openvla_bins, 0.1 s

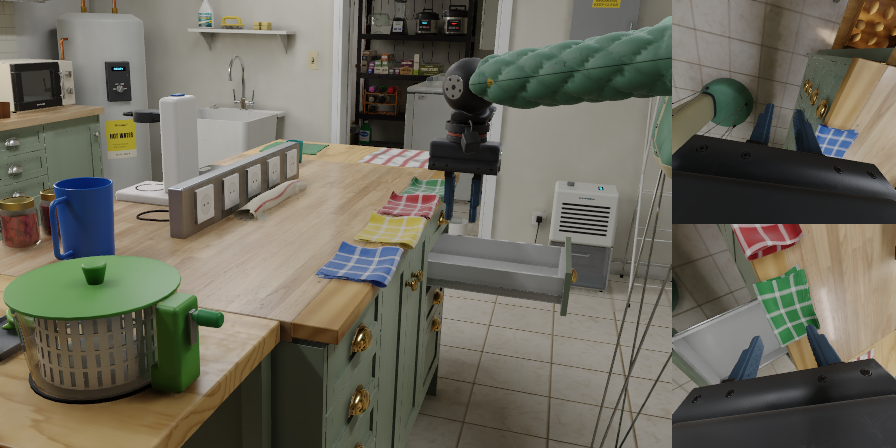R 379 -267 2011, -39 85 37, -82 -50 28, 61. L 208 -18 1103, -2 96 28, -94 -11 32, 28. Base. Camera 1400, 2 -96 -28

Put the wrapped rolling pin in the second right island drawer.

125 126 125 129 125 127 141 128 128 128 128 128 128 66 128 128 128
